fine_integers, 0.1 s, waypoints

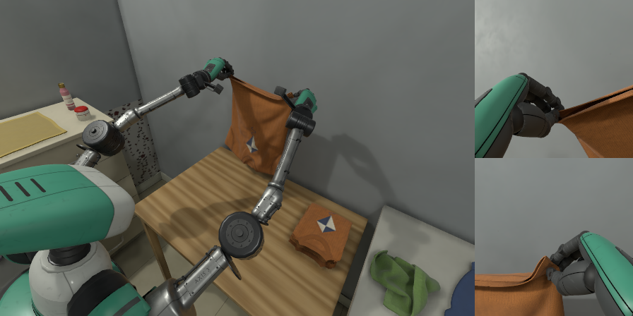R 834 -154 474, 54 69 -48, 82 -30 49, 0, tips 18 50 121, 21 60 126, 4 53 124, -13 51 122, -28 53 109. L 845 140 498, 84 6 -54, -54 -6 -84, 0, tips 15 -51 120, 24 -56 126, 4 -53 125, -12 -49 122, -28 -51 109. Base. Camera 114 -447 812, 63 46 -63, 60 -80 3
83449,-15378,47411,-18836,-17530,-15016,0,1782,4983,12068,2093,6050,12631,431,5320,12389,-1262,5102,12189,-2765,5326,10940,84458,14019,49838,-16850,15328,-8554,0,1466,-5124,12001,2432,-5632,12599,371,-5346,12469,-1224,-4932,12154,-2766,-5093,10916,0,0,0

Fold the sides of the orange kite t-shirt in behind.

84380,-15467,46709,-19551,-17395,-15366,0,1969,7292,10727,1953,3697,11618,451,4736,12031,-1262,5157,12189,-2799,5394,10941,85523,14118,49139,-16541,15218,-8739,0,1983,-7241,10706,1924,-3496,11601,489,-4615,12073,-1224,-4928,12156,-2757,-5138,10917,30,29,2
